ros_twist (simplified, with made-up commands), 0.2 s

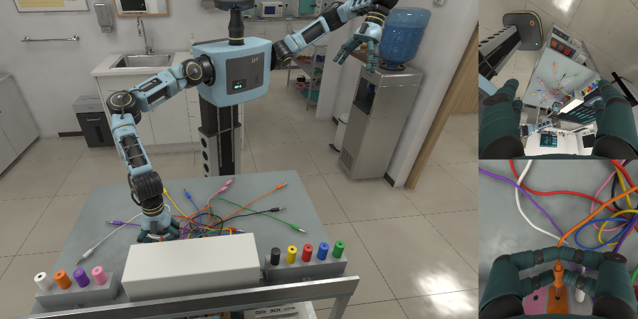R 408 -558 44, 4 -1 -100, 48 87 1, 0, tips 19 -4 106, 19 5 107, -19 11 107, -19 -11 107. L 453 226 466, -1 -40 -91, 100 -3 0, 112, tips 19 66 131, 19 -66 131, -19 -66 131, -19 66 131. Base. Camera 991 -684 734, -66 49 -57, 60 80 -1

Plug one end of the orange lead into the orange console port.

right_twist: {linear: {x: 0.025, y: -0.014, z: -0.001}, angular: {x: 0.00, y: 0.00, z: 0.00}}
right_gripper: {position: 0.000}
right_thumb: {thumb_x: 0.000, thumb_y: 0.000, thumb_z: 0.000}
right_index: {index_x: 0.000, index_y: 0.000, index_z: 0.000}
right_middle: {middle_x: 0.000, middle_y: 0.000, middle_z: 0.000}
right_ring: {ring_x: 0.000, ring_y: 0.000, ring_z: 0.000}
left_twist: {linear: {x: 0.000, y: 0.000, z: 0.000}, angular: {x: 0.00, y: 0.00, z: 0.00}}
left_gripper: {position: 0.112}
left_thumb: {thumb_x: 0.000, thumb_y: 0.000, thumb_z: 0.000}
left_index: {index_x: 0.000, index_y: 0.000, index_z: 0.000}
left_middle: {middle_x: 0.000, middle_y: 0.000, middle_z: 0.000}
left_ring: {ring_x: 0.000, ring_y: 0.000, ring_z: 0.000}
cmd_vel: {linear: {x: 0.000, y: 0.000}, angular: {z: 0.00}}
